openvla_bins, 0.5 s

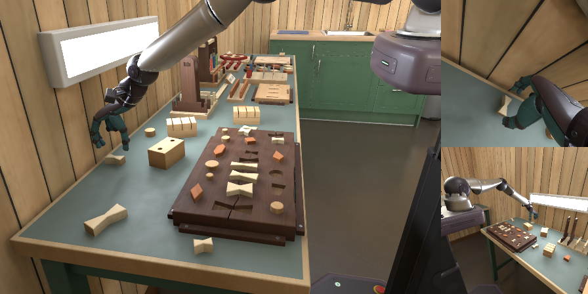R -298 -8 869, 1 90 43, -95 -12 28, 65, tips 15 7 125, 24 87 125, 6 86 125, -10 40 66, -22 39 60. Base. Camera 429, -1 -90 -43

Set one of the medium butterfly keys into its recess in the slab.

128 135 132 128 128 128 170 128 129 128 128 127 128 128 127 128 128 128 128 128 128 128 128 128 128
